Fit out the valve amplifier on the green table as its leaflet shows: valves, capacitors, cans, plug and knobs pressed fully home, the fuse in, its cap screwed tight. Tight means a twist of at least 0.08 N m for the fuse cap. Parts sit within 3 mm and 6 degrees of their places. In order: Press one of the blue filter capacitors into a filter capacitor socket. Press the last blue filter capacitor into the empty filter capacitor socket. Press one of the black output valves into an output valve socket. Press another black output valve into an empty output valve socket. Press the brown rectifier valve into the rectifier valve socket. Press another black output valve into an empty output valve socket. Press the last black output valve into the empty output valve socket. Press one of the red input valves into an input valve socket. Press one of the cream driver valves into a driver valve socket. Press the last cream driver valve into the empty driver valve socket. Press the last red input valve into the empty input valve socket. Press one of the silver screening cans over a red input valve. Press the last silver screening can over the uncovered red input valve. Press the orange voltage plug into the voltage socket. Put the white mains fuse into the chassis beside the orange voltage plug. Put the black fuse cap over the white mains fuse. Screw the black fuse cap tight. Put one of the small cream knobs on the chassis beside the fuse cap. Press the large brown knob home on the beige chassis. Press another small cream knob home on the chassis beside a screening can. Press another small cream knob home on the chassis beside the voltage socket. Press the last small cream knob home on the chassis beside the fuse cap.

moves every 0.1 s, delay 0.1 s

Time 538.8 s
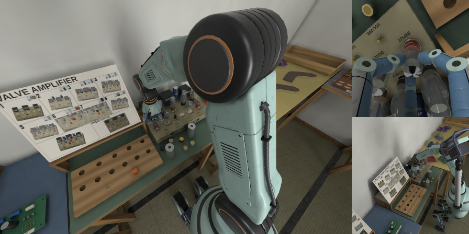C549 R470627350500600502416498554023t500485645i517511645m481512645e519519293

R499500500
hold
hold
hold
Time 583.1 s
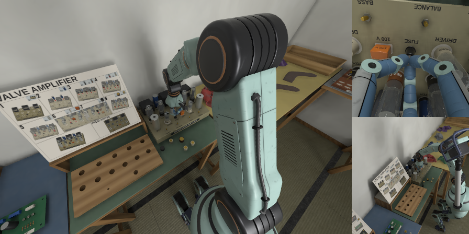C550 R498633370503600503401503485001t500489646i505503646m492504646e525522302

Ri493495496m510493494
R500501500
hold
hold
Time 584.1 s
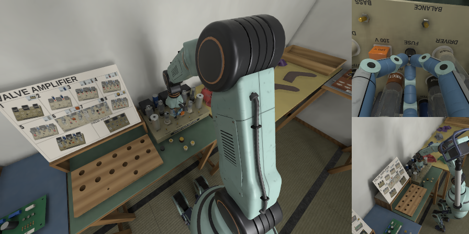C550 R498634370503600503401503485005t500487646i507504646m490505647e524522302

Rt500484500i517510500m484509500
Ri512507501
Rt500498500m496503500
Rm499501500
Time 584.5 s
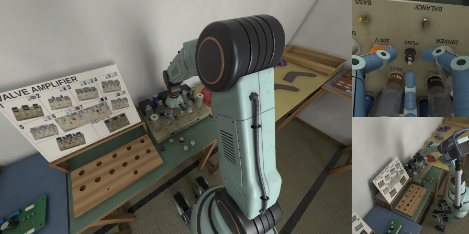C550 R498634370503600503401503485043t500469646i525514646m475514646e524522302

R500499500
R500497500
R500494500
R500488500
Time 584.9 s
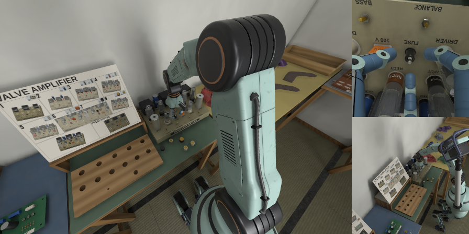C550 R498633370503600503401503485045t500469646i526515647m474515646e524522302

R500479499
R500468498
R498465491500499500500
R496471479500496500500
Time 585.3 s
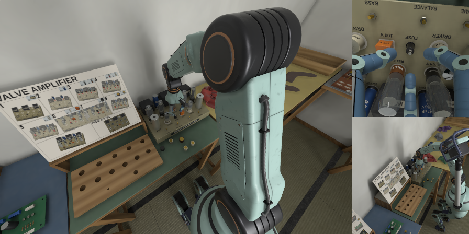C550 R498624369503600503401503485045t500469646i526515647m474515646e526519298

R494481468499492500500
R492491463499487500500
R491500463498484500500
R490506466498483501500
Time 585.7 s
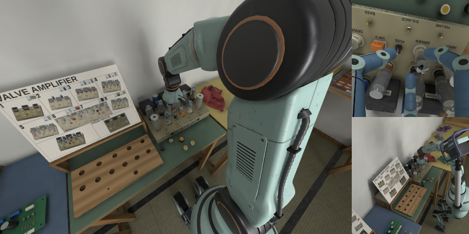C550 R495615357502600503404503474045t500469646i526515647m474515646e530513287

R490510470498482501500
R489512471498482501500
R488515470499483501500
R486520469499483501500
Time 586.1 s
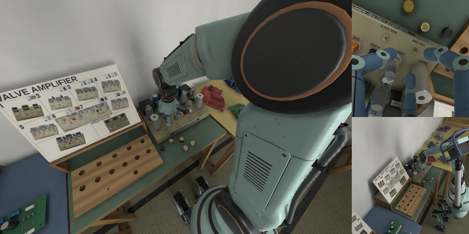C550 R491619343501600502414502449045t500469646i526515647m474515646e532511281

R484525468498484500500
R483532469498487500500
R485537474499492501500
R489540481500496501500
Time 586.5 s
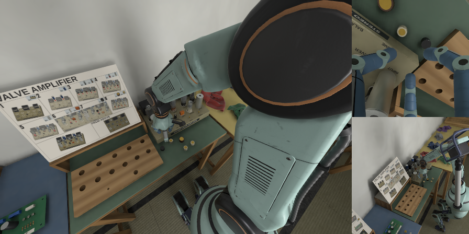C550 R484632328501600500429501430045t500469646i526515647m474515646e528512282

R493536489
R497528495
R500516499
R501507500
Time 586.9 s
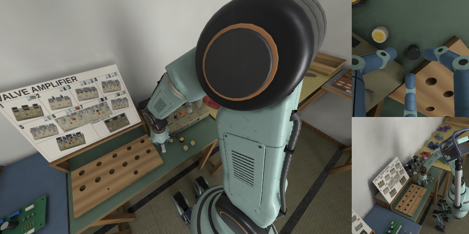C550 R481645324500600500430500428045t500469646i526515647m474515646e522515287

hold
hold
hold
R499506498t500504500i495497500m504498500
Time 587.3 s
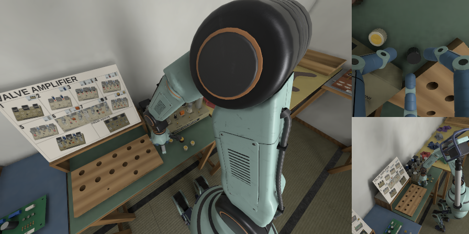C550 R481647324500600500430500428045t500469646i526515647m474515646e521516288

R497513497
R498513498t500504500m504498500
R499509499t500504500i495497500m504498500
R500505500t500504500i495497500m504498500
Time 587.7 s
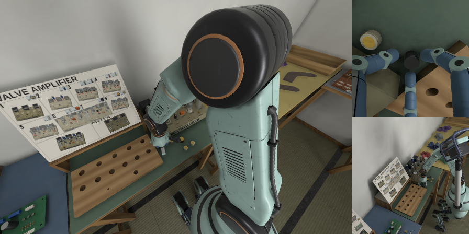C550 R481652323500600500430500428036t500473646i522513647m477513646e519518290

Rt500504500i495497500m504498500
R500500500t500504500i495497500m504497500
Rt500504500i495497500m504497500
Rt500504500i495497500m504497500
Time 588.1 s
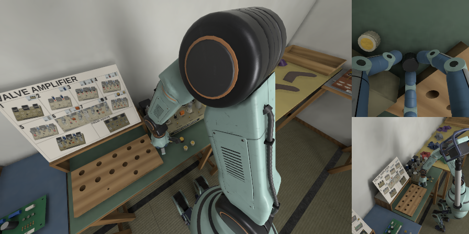C550 R481653323500600500430500428025t500478646i516509647m482511646e518518290

Rt500504500i495497499m504498500
Rt500501500i498499499m501500499
Rt500505498i492496496m508496496
Rt500509496i486492492m514493493
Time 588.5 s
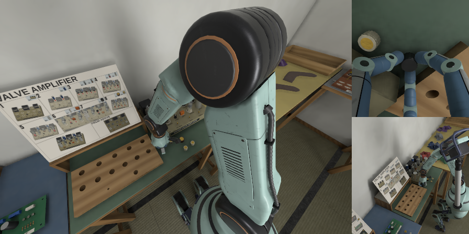C550 R480653323500600500430500428022t500480647i515508647m483510647e518518290

R500499500t500513494i482490490m517491491
R500493500t500512494
R500484501i484491490
R501472503
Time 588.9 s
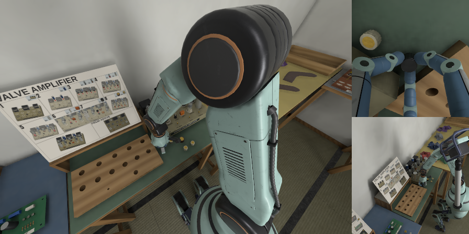C550 R481650323500600500430500428019t500481646i513507647m484509646e519518290

R503464507499499500500
R507460516
R510459526500498500500
R512463532500496499500
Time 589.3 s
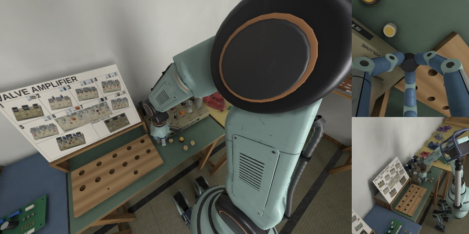C550 R483635328500600500431499428019t500481646i513507646m484509646e526513283

R513469536500494499500
R514474540500492500500
R516477542500490500500
R517482543500490500500
